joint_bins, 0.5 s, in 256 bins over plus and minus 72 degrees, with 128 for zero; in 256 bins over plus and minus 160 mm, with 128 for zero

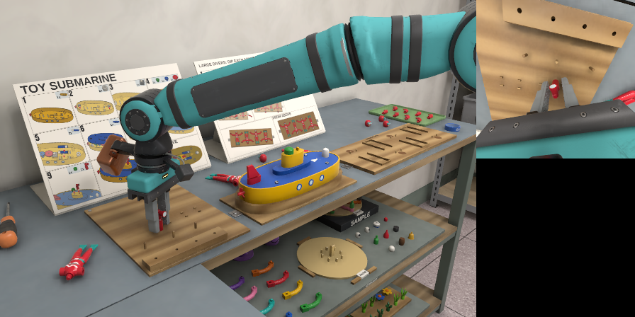R joints -16 18 91 0 70 9, 795 206 18, 0 -1 -100, -11 99 0, 24. Base. Camera 255 755 460, 50 -78 -38, -84 -54 -1

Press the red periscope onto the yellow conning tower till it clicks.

128 128 128 128 128 128 1 128 128 128
